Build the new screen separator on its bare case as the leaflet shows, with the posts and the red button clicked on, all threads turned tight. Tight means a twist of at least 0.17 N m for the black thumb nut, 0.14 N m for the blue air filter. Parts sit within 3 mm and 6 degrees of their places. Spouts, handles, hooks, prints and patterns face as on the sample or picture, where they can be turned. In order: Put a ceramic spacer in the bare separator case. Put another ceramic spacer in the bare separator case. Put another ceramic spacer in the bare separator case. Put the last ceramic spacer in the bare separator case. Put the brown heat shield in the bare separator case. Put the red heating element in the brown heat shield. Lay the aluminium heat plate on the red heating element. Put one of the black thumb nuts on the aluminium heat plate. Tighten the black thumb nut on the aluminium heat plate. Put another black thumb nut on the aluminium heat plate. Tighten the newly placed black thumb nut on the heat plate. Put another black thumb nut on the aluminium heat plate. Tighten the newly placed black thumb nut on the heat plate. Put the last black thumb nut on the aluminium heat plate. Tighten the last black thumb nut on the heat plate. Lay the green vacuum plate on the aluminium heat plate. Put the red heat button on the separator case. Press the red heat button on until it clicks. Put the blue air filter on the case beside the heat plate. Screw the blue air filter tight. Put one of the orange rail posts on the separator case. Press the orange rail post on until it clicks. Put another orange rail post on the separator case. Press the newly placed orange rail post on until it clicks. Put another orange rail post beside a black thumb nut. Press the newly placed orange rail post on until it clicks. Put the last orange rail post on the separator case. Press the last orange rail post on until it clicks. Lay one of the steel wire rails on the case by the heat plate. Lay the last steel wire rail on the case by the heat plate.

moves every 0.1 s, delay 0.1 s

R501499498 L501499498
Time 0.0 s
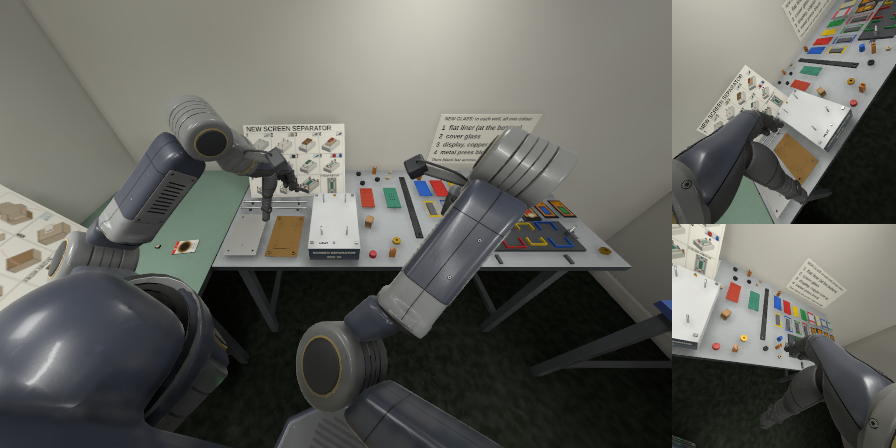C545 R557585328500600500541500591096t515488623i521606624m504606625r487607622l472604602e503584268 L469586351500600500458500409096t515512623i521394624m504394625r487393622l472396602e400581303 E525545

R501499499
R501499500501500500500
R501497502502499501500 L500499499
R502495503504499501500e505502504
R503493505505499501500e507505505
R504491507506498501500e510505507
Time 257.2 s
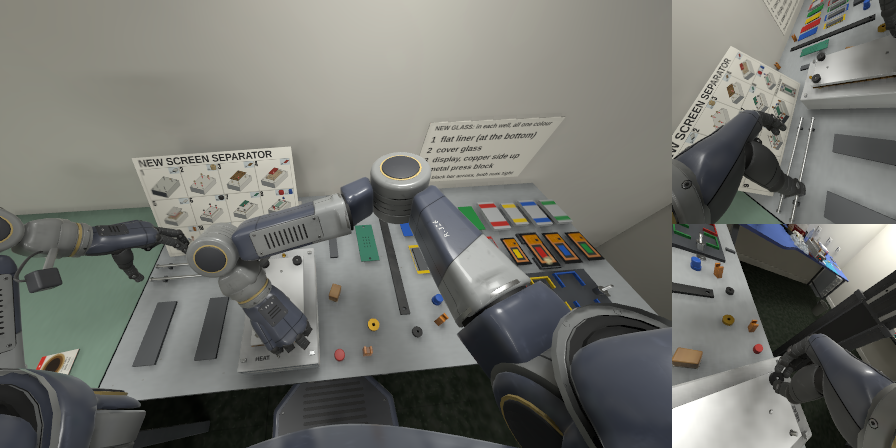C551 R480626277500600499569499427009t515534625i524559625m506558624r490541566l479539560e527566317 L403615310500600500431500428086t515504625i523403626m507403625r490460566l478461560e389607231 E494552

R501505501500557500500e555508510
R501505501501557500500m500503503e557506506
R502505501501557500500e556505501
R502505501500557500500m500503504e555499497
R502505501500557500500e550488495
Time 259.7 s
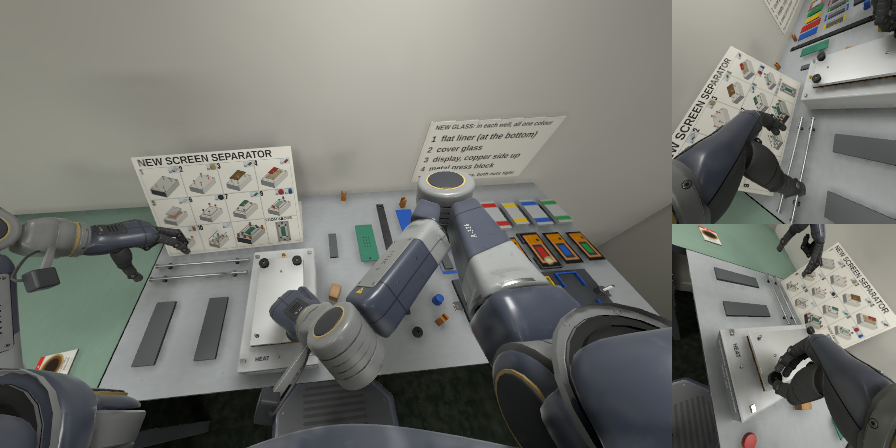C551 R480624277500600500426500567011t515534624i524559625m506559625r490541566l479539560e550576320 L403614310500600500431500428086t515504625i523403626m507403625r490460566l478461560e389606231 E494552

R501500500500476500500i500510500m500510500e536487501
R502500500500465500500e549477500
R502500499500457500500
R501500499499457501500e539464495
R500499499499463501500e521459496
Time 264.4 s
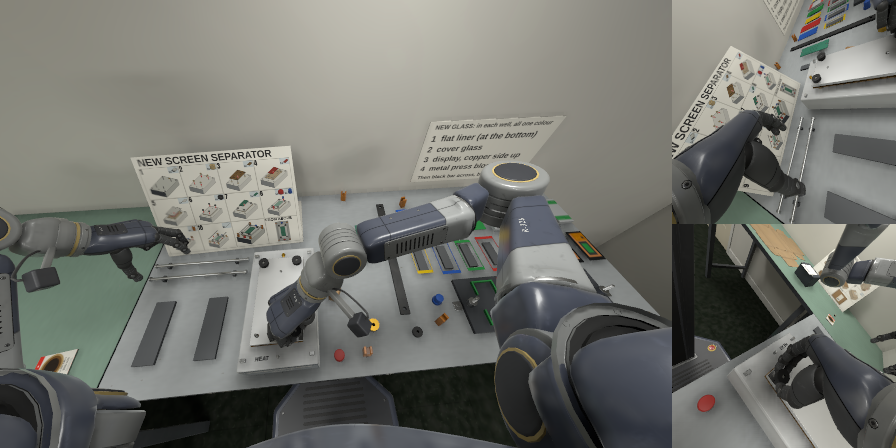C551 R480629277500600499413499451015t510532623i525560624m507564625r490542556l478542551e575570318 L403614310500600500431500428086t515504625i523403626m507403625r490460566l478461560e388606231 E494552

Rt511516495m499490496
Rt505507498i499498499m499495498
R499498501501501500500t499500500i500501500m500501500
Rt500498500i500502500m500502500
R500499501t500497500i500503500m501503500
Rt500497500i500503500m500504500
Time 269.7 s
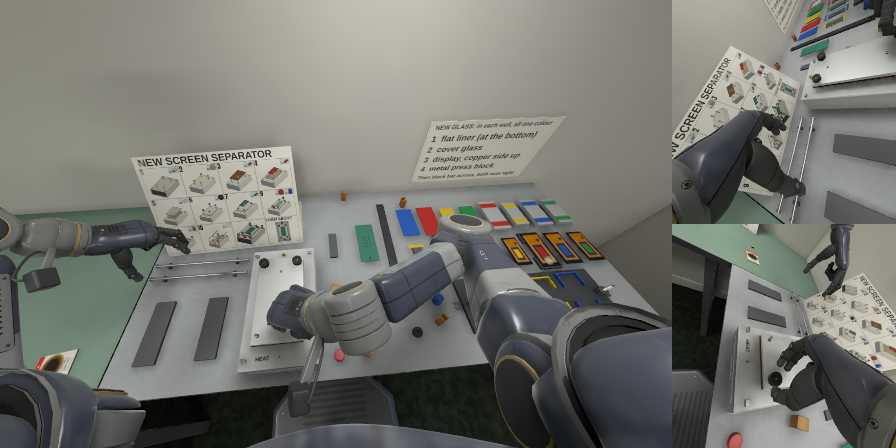C551 R480624277500600499409500542032t514523625i524570625m507570625r490540566l479539559e564598311 L403614310500600500431500428086t515504625i523403626m507403625r490460566l478461560e389607231 E494552

hold
hold
hold
R504498499500499500500t500493500i500507500m500506500
R508497499500497500500
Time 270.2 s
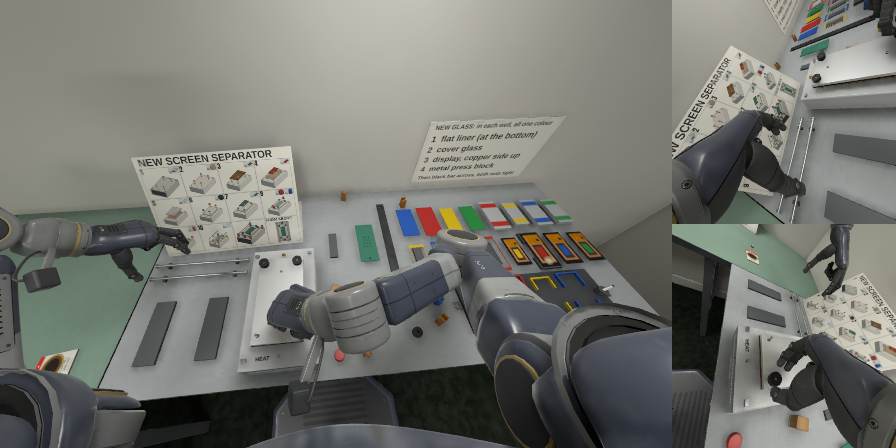C551 R480624277500600499409500542032t515523625i524570625m507571626r490540566l479539559e564603307 L403615310500600500431500428086t515504625i523403626m507403625r490460566l478461560e389607231 E494552

R516497500500494500500
R524498501501490500500
R533500502501487500500
R539504502500484500500
R541508501499483500500
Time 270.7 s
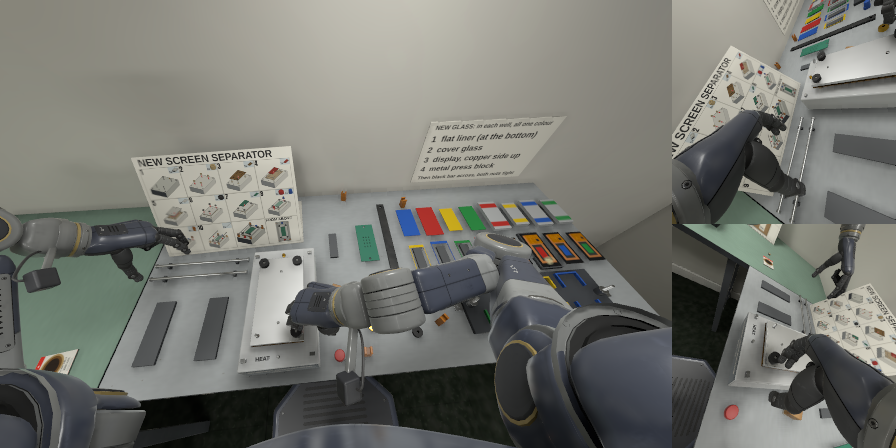C551 R493624278500600500403500525045t515517625i524577625m507576626r490540566l479539559e581601303 L403615310500600500431500428086t515504625i523403626m507403625r490460566l478461560e389607231 E494552

R543511502500483500500e570473453
R543513503500482500500e563466449
R543513503500482500500
R543513503500482500500
R544514503500482500500
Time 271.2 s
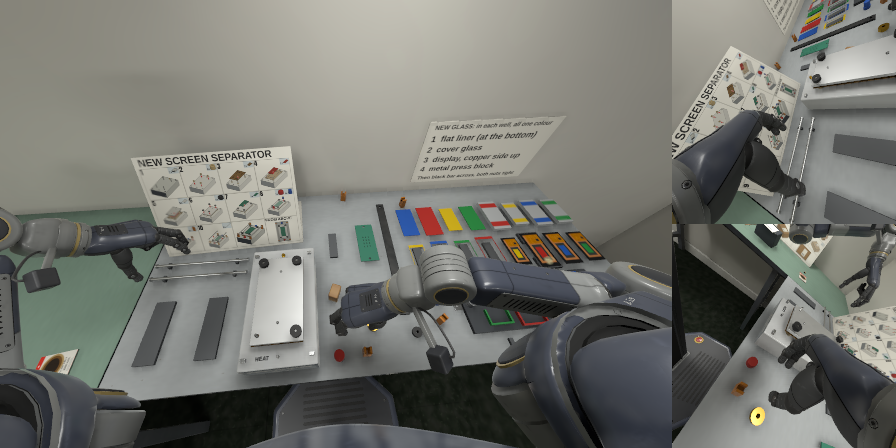C551 R513629279500600500400500496045t515517625i524577625m507576626r490540566l479539559e616586278 L403614310500600500431500428086t515504625i523403626m507403625r490460566l478461560e388607231 E494552

R544514503500482500500
R543514502500481500500
R543514502500481500500
R542513502500482500500
R538514502500483499500
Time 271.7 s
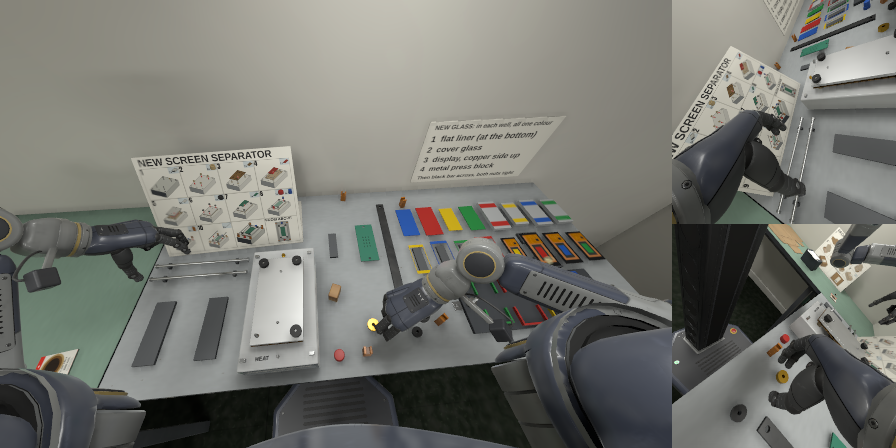C551 R539638281499600500408499460045t515517625i524577625m507576626r490540566l479539559e625576256 L403614310500600500431500428086t515504625i523403626m507403625r490460566l478461560e388607231 E494552

R532514502500485499500
R524514501500489500500
R516512500500493500500
R508509500
R502505500
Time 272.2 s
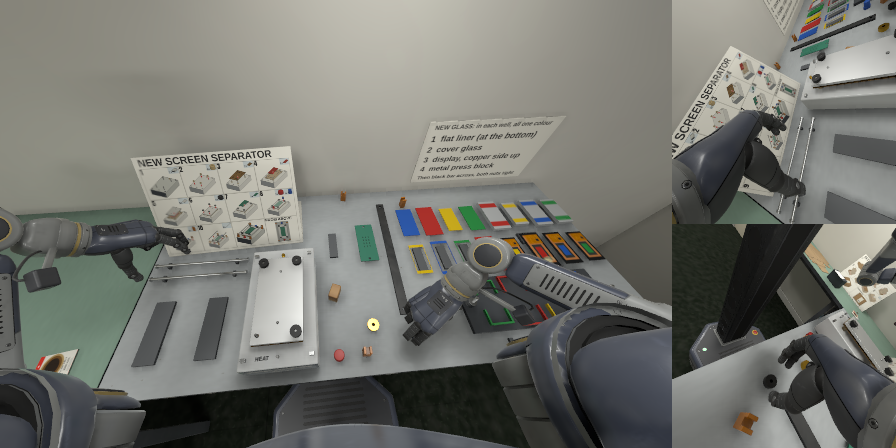C551 R553645282499600499419499442045t515517625i524577625m507576626r490540566l479539559e626575251 L403614310500600500431500428086t515504625i523403626m507403625r490460566l478461560e388607231 E494552

R500502499
hold
hold
hold
R500504500t500508500i500495500m499494500
R500509500501499500500
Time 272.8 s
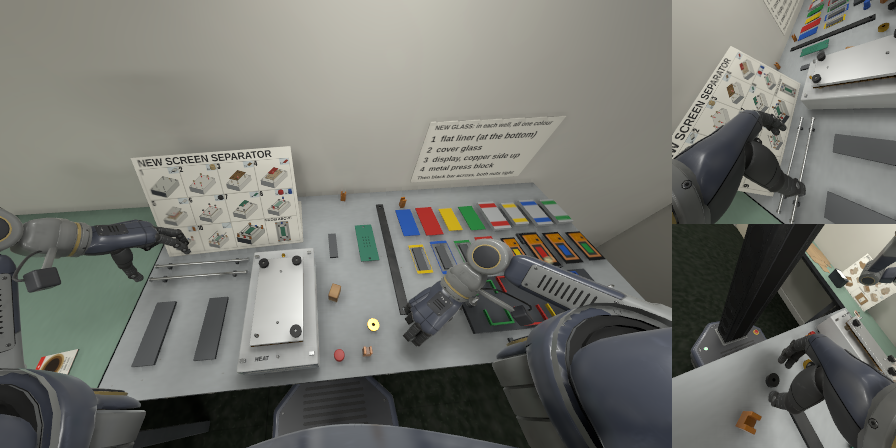C551 R553646282500600499419500442044t515517625i524577625m507576626r490540566l479539559e626576251 L403614310500600500431500428086t515504625i523403626m507403625r490460566l478461560e388607231 E494552

R500513500t500507500i500495500m500494500
R499515500t500506500i500495500m500494500
R499513500t500505500i500495500m500494500
R500508499t500505500i500495500m500494500
Rt500505500i500495500m500494500
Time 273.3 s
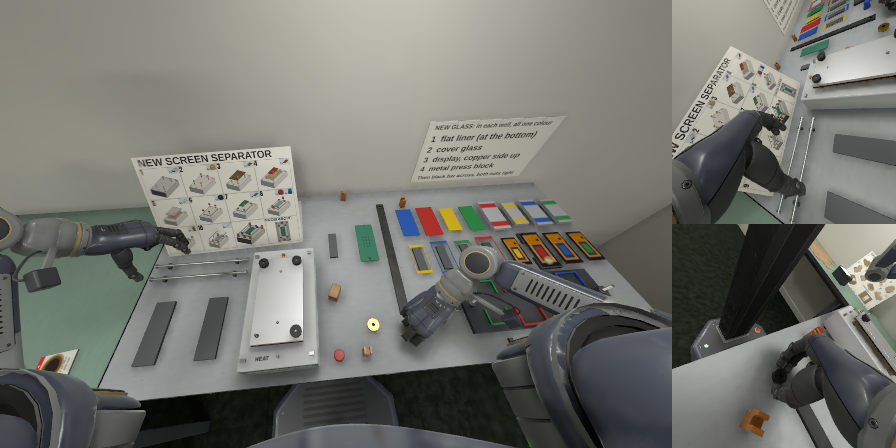C551 R552653283500600500419500441024t515528625i524568625m506566626r490540566l479539559e625579252 L403614310500600500431500428086t515504625i523403626m507403625r490460566l478461560e388607231 E494552

Rt500505500i500495500m500494500
Rt500501499i500495500m500499499
Rt500506498i499498499m500498498
Rt501513496i499496498m500495497r500500498l500500498
Rt502518495i499495498m500493498r500500497
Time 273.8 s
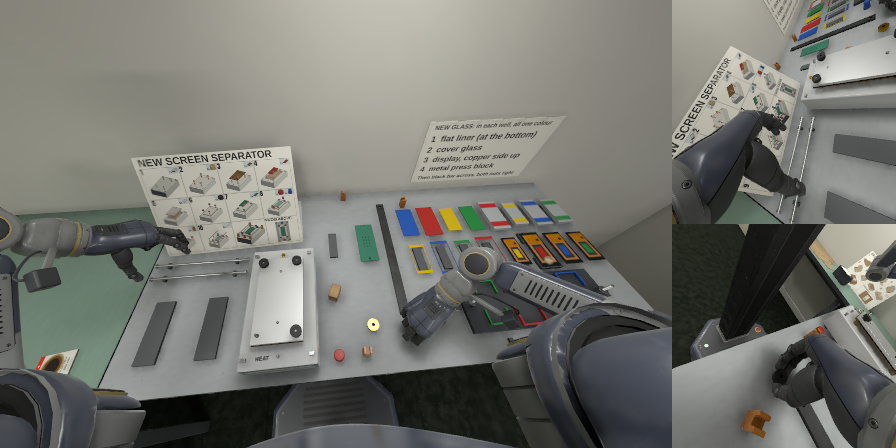C551 R553654283500600500419500441018t515530625i524564625m506562625r490540566l479539559e625580251 L403614310500600500431500428086t515504625i523403626m507403625r490460566l478461560e388607231 E494552

Rt501513496m500494498r500500497l501500497
R500496499r500500497e501494504
R498491499r500500497l501501498e501493505
R492482499500498500500r500500497l500500498
R485475498500495500500
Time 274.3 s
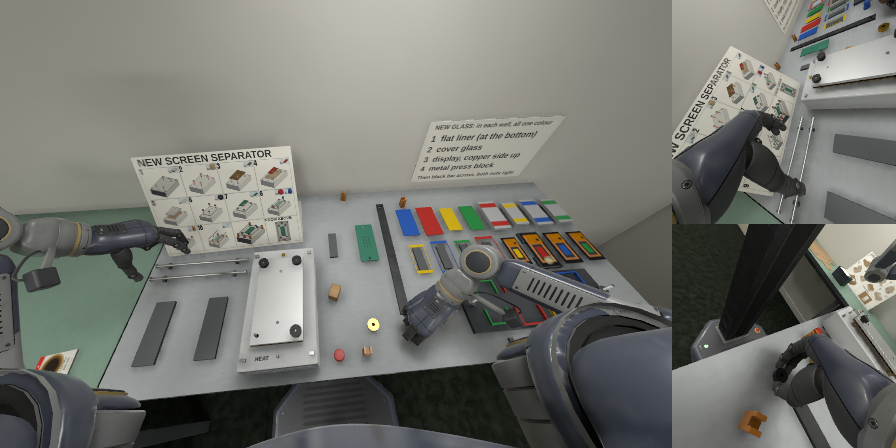C551 R552652283500600500419500441016t515532624i524564625m506562625r490540562l479540556e625578252 L403614310500600500431500428086t515504625i523403626m507403625r490460566l478461560e388606231 E494552

R474472497500492499500r500500497l500500498
R464471496500490500500
R457475496500488500500r500501497l500501498e483502557
R454480496500487500500i498493498m499493497l500501498e473503565
R451483496500486500500t501513496e463505568
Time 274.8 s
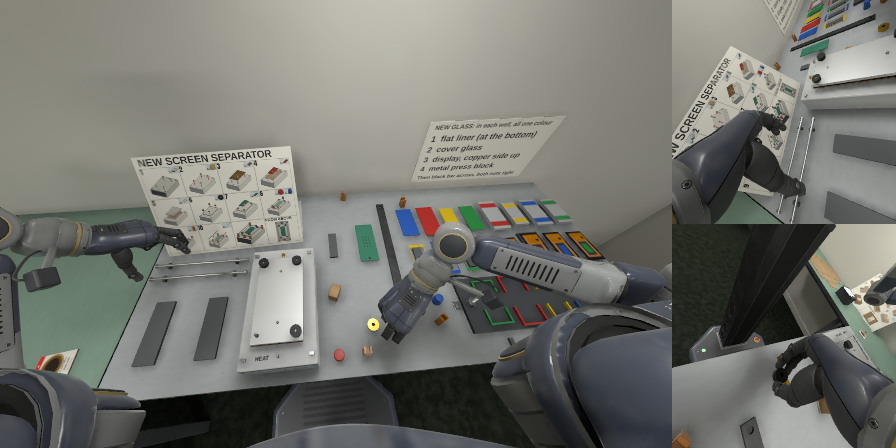C551 R534636281501600500432501427016t515532624i524564625m506562625r490541557l479540552e621577272 L403614310500600500431500428086t515504625i523403626m507403625r490460566l478461560e388607231 E494552

R449485495500485501500t501515496i498492498m500492497r499501499l500501499e453505566
R448485494500485501500t502517495i499491498m500491497e444503561
R448485495500485501500r499502499e437499554
R448485495500485501500e433498545
R448485494500485500500e431495537
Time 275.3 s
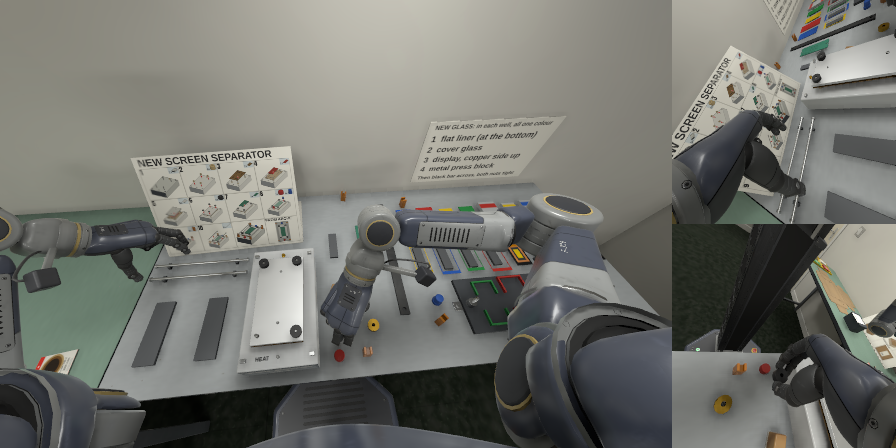C551 R506628279501600500455500411016t516532624i524564626m506561625r490542556l478542551e594578306 L403615310500600500431500428086t515504625i523403626m507403625r490460566l478461560e389607231 E494552

R448486494500484500500e429494528
R448488495500484501500e431493519
R449491494500485501500e432495510
R451494494500485501500e435495503
R453498495501486501500e439495497
